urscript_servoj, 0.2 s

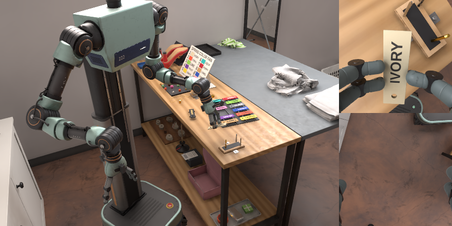R joints -15 39 112 38 -92 -77, 347 -385 146, 0 0 -100, 0 100 0, 126, tips 0 -75 146, 12 74 147, -12 74 147. L joints -18 4 108 1 -68 114, 406 261 84, 38 3 -92, 36 -92 12, 24, tips 0 21 130, 12 -20 131, -12 -20 131. Torso joints 892. Base. Camera 1056 -907 976, -55 66 -51, 79 60 -7
servoj([-0.2629, 0.6845, 1.9478, 0.6577, -1.6055, -1.3358]) # right
rq_move(0) # right
set_thumb([0.000, -0.075, 0.146]) # right
set_index([0.012, 0.074, 0.147]) # right
set_middle([-0.012, 0.074, 0.147]) # right
servoj([-0.3145, 0.0651, 1.8937, 0.0192, -1.1860, 1.9967]) # left
rq_move(207) # left
set_thumb([0.000, 0.021, 0.130]) # left
set_index([0.012, -0.020, 0.131]) # left
set_middle([-0.012, -0.020, 0.131]) # left
set_torso([0.892])
set_base([0.000, 0.000, 0.0000])

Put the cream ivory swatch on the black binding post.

servoj([-0.2613, 0.6832, 1.9460, 0.6572, -1.6064, -1.3372]) # right
servoj([-0.2104, 0.0427, 1.8367, 0.0104, -1.2880, 2.1233]) # left
rq_move(237) # left
set_thumb([0.000, 0.017, 0.128]) # left
set_index([0.012, -0.018, 0.130]) # left
set_middle([-0.012, -0.016, 0.129]) # left
set_base([0.000, 0.000, -0.0001])
